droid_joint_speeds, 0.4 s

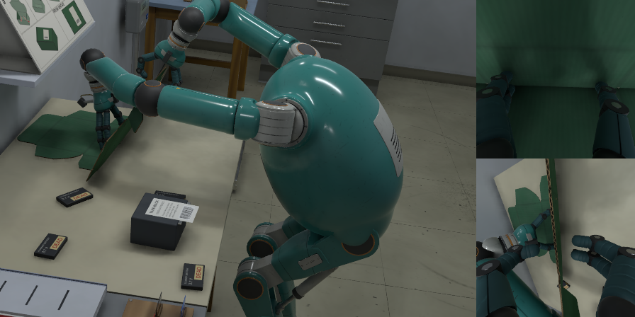R joints 137 47 -70 110 86 -97 -87, 500 1 189, 44 1 -90, -90 -1 -44, 44, tips 0 -31 130, 12 30 130, -12 30 130. L joints 120 28 -74 43 -80 105 -46, 593 44 20, -32 2 -95, 1 -100 -2, 126, tips 0 73 146, 12 -74 147, -12 -74 147. Torso joints 294. Base. Camera -103 1819 972, 15 -87 -46, -97 -23 11

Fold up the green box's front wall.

[-0.23, -0.17, -0.19, 0.77, -0.26, 0.02, 0.88, 0.65, 0.000, 0.000, 0.000, 0.000, 0.005, 0.003, 0.000, 0.010, 0.003, 0.00, 0.00, 0.00, 0.01, 0.00, 0.00, 0.00, 0.08, 0.000, 0.006, -0.002, 0.000, 0.000, 0.000, 0.000, 0.000, 0.000, -0.001, 0.000, 0.000, 0.000]
